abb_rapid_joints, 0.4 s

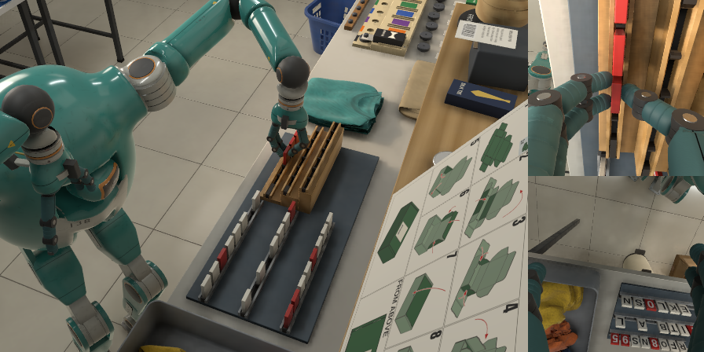R joints 137 67 -60 125 131 -100 -29, 304 -109 250, -1 0 -100, -59 81 1, 126, tips 0 -75 146, 12 74 147, -12 74 147. L joints 114 124 -91 126 -76 82 46, 335 444 68, -3 -1 -100, 93 37 -3, 6, tips 0 12 145, 12 -11 147, -12 -11 147. Torso joints 390. Camera 992 -318 963, -50 51 -70, 72 70 0
T_ROB_R: MoveAbsJ [137.0,67.0,-60.5,125.3,131.2,-100.1,-29.4], vmax, fine, tool0;
T_ROB_R: g_MoveTo 126.1;
T_ROB_R: Set_thumb [0.0,-74.9,145.6];
T_ROB_R: Set_index [11.5,73.6,146.7];
T_ROB_R: Set_middle [-11.5,73.6,146.7];
T_ROB_L: MoveAbsJ [113.7,124.1,-91.2,125.9,-75.8,82.4,46.5], vmax, fine, tool0;
T_ROB_L: g_MoveTo 5.8;
T_ROB_L: Set_thumb [0.0,12.1,145.2];
T_ROB_L: Set_index [11.5,-10.7,146.6];
T_ROB_L: Set_middle [-11.5,-10.7,146.6];
Set_torso [390.0];

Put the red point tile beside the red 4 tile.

T_ROB_L: MoveAbsJ [114.5,123.9,-89.2,125.4,-74.4,84.8,46.8], vmax, fine, tool0;
T_ROB_L: g_MoveTo 19.3;
T_ROB_L: Set_thumb [0.0,19.2,144.9];
T_ROB_L: Set_index [11.5,-17.7,146.3];
T_ROB_L: Set_middle [-11.5,-17.6,146.3];
